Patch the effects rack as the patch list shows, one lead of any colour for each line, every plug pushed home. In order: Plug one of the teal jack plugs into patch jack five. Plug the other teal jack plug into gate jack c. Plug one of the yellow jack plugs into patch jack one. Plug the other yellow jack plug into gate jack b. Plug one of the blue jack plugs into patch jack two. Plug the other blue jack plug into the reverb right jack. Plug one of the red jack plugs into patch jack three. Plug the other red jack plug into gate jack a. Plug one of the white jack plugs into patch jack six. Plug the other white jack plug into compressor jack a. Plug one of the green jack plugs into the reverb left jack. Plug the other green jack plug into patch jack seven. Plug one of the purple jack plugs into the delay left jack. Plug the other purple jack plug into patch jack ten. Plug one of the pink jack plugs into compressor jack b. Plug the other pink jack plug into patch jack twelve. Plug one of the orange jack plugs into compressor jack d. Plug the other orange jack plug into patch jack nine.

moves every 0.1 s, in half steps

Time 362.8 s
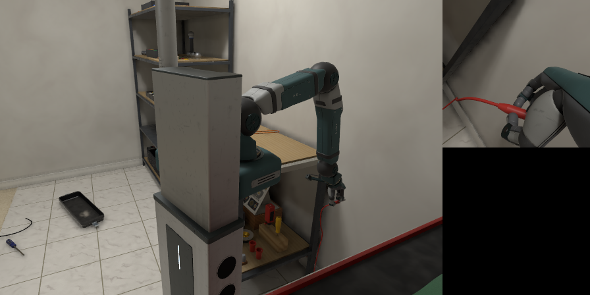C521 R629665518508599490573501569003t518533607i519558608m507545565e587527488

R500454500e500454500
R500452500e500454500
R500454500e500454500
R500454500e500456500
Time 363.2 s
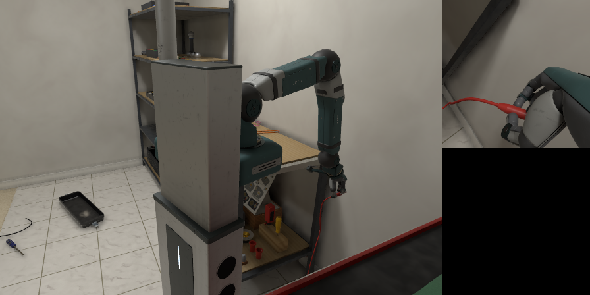C521 R629654518508599490573501569003t519533607i519558608m507545565e587517488

R499458502e500458500
R499460502e500460500
R500466500e502466501
R500474500e504474502
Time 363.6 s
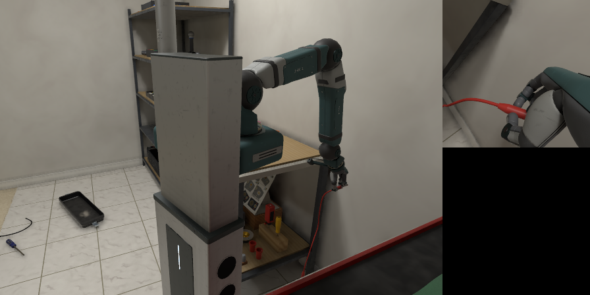C521 R629647518508599490573501569003t519533607i519558608m507545565e587509488

hold
hold
hold
R500496500
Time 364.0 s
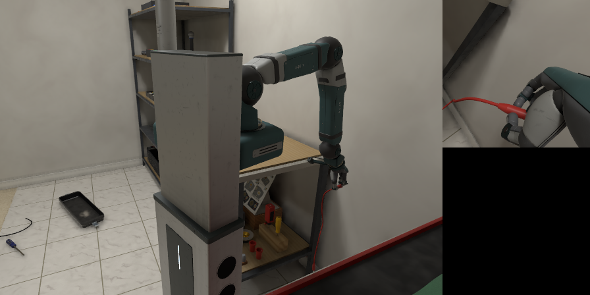C521 R629646518508599490573501569003t519533607i519558608m507545565e587508488

hold
hold
hold
hold
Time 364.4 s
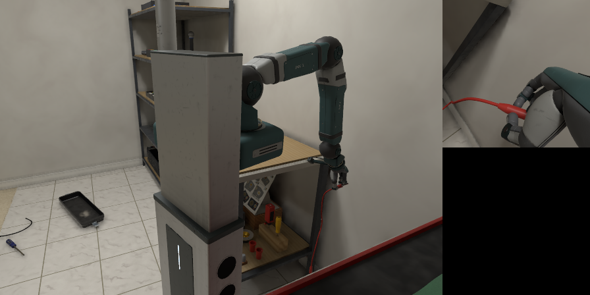C521 R629646518508599490573501569003t519533607i519558608m507545565e587508488

Rt499504498
R500498500m500500499
R495476497
R487442494t500505498i500496498
